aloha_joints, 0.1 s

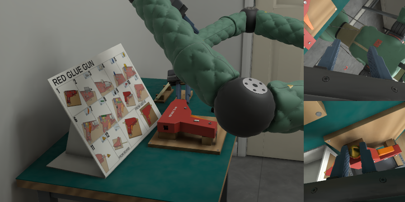R joints 98 51 -99 114 -58 48 -27, 699 -65 59, -3 72 -70, -97 14 19, 20. L joints 100 37 -74 94 -35 103 -164, 671 78 315, -59 -38 -71, -60 -38 70, 50. Torso joints 447. Base. Camera 575 1325 594, 16 -92 -36, -99 -16 -3
[1.746, 0.645, -1.293, 1.633, -0.603, 1.799, -2.864, 0.46, 1.718, 0.888, -1.723, 1.995, -1.010, 0.833, -0.466, 0.18, 0.447, 0.000, 0.000, 0.000]

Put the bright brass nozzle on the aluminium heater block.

[1.750, 0.643, -1.292, 1.630, -0.599, 1.803, -2.861, 0.46, 1.654, 0.846, -1.682, 1.867, -0.696, 1.011, -0.459, 0.10, 0.442, 0.000, 0.000, 0.000]
